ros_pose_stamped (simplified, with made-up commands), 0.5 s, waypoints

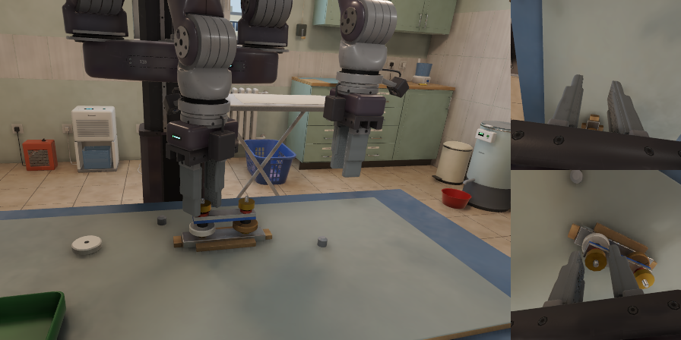R 472 -10 79, -1 -1 -100, -59 81 0, 33. L 451 232 121, 0 0 -100, 100 -1 0, 33. Base. Camera 952 -72 308, -90 26 -34, 26 96 6
right_pose: {position: {x: 0.4716, y: -0.0103, z: 0.0792}, orientation: {x: 0.310, y: -0.951, z: 0.003, w: 0.005}}
right_gripper: {position: 0.0326}
left_pose: {position: {x: 0.4509, y: 0.2325, z: 0.1214}, orientation: {x: 0.710, y: 0.704, z: 0.000, w: 0.002}}
left_gripper: {position: 0.0327}
base: {forward: 0.0000, left: 0.0000, turn_left: 0.000}

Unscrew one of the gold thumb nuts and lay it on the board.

right_pose: {position: {x: 0.4718, y: -0.0101, z: 0.0794}, orientation: {x: -0.285, y: -0.958, z: 0.003, w: 0.002}}
left_pose: {position: {x: 0.4510, y: 0.2325, z: 0.1214}, orientation: {x: 0.710, y: 0.704, z: 0.000, w: 0.002}}
base: {forward: 0.0001, left: -0.0001, turn_left: 0.000}
